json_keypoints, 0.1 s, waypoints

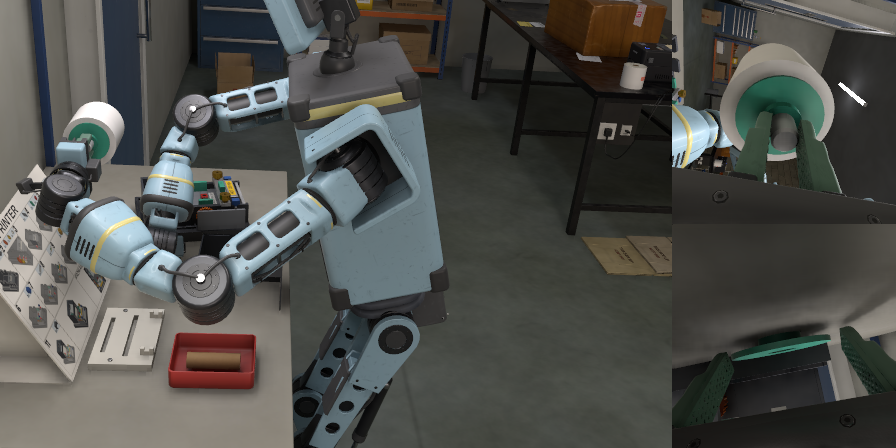R 442 -166 18, 15 -84 -52, 99 17 1, 94. L 537 73 371, -1 -99 11, 0 11 99, 22. Base. Camera 173 1577 959, -8 -90 -44, -100 6 7
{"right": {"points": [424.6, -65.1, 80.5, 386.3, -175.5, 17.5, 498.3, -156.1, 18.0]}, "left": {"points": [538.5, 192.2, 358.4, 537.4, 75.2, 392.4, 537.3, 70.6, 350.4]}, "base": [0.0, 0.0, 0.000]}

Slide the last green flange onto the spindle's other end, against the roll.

{"right": {"points": [424.4, -68.4, 80.6, 393.2, -176.6, 17.0, 488.6, -161.0, 17.1]}, "left": {"points": [538.1, 190.9, 357.4, 537.1, 73.1, 382.5, 537.0, 70.6, 362.6]}}
